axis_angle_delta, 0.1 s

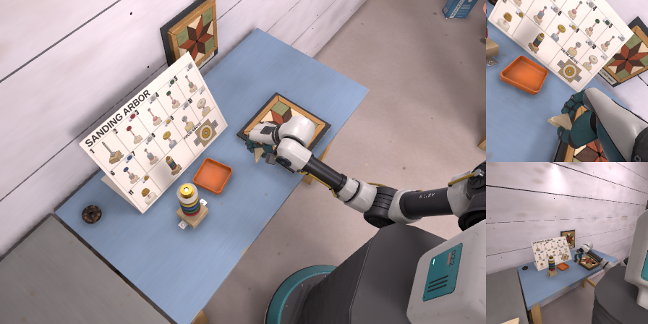R 523 -289 69, 1 -1 -100, 98 -19 1, 25, tips 15 26 124, 23 67 125, 6 66 125, -10 41 59, -22 41 53. Base. Camera 345 264 1051, 18 -44 -88, -90 -43 3

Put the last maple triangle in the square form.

position: -3.2 -4.3 0.5; rotation: 0.20 0.23 -0.95 0.5; gripper: 1.1; thumb: 0.0 0.4 -0.1; index: 0.0 -0.2 -0.1; middle: 0.0 -0.2 -0.1; ring: 0.0 0.0 0.0; little: 0.0 0.0 0.0
base: 0.0 0.0 0.0
